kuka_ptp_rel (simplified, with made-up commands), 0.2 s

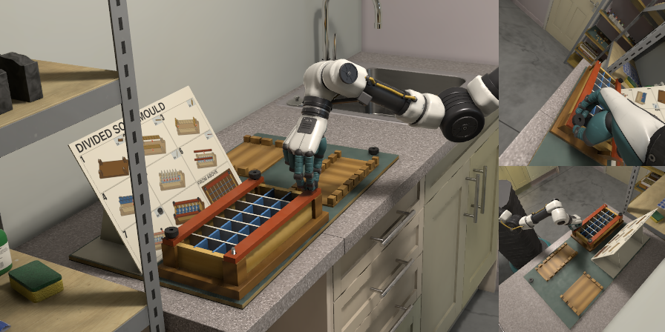R joints 37 23 83 45 -91 -36, 572 -323 114, 0 -1 -100, 77 64 -1, 21, tips 15 29 124, 24 65 126, 7 65 126, -10 41 61, -21 40 55. Torso joints 451. Base. Camera 1198 1099 815, -30 -87 -39, -94 35 -6

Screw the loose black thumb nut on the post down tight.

PTP_REL {A1 -4.29, A2 -4.60, A3 6.42, A4 -17.86, A5 3.64, A6 22.16}
GRIP(6.2)
SET_index({index_x 0.5, index_y -1.2, index_z -0.5})
SET_middle({middle_x -0.8, middle_y -1.0, middle_z -0.7})
